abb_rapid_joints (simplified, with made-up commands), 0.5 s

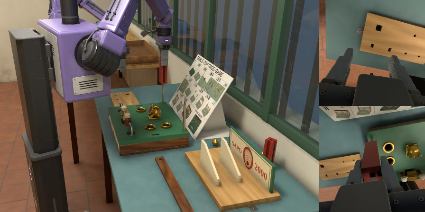R joints 148 -12 36 88 8 -70 77, 466 34 274, 0 0 -100, -25 -97 0, 33. L joints 165 49 -6 123 -47 -61 31, 401 370 171, 0 0 -100, -20 -98 0, 69. Torso joints 787. Base. Camera -274 -1202 653, 47 80 -38, 86 -50 0
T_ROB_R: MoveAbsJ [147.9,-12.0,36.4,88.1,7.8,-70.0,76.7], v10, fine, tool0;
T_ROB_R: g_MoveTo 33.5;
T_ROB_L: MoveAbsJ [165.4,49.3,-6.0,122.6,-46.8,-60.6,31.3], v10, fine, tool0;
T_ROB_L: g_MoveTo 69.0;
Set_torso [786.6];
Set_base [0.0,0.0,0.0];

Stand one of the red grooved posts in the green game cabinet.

T_ROB_R: MoveAbsJ [142.8,-12.7,36.0,89.6,2.3,-63.4,76.7], v100, fine, tool0;
T_ROB_R: g_MoveTo 23.5;
T_ROB_L: MoveAbsJ [165.3,49.3,-6.0,122.7,-46.9,-60.5,31.4], v10, fine, tool0;
